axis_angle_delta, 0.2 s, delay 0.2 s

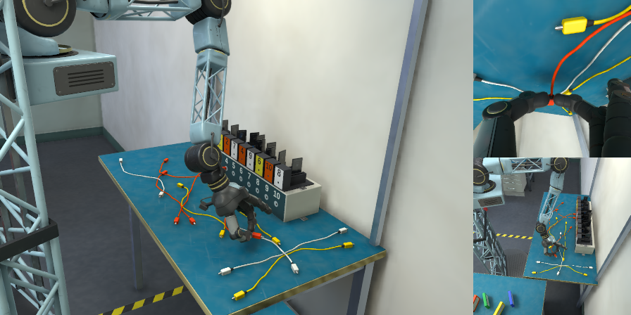R 473 -300 849, 29 -44 -85, 93 33 15, 6, tips 0 -17 159, 30 108 170, 0 12 160, -30 106 171. Camera -370 -868 1493, 74 56 -37, 61 -79 4

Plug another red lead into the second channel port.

position: 3.6 4.5 8.0; rotation: 0.52 0.48 0.71 6.9; gripper: 0.0; thumb: 0.0 1.1 -0.7; index: 0.0 -0.5 0.3; middle: 0.0 -1.5 -0.8; ring: 0.0 -0.3 0.2
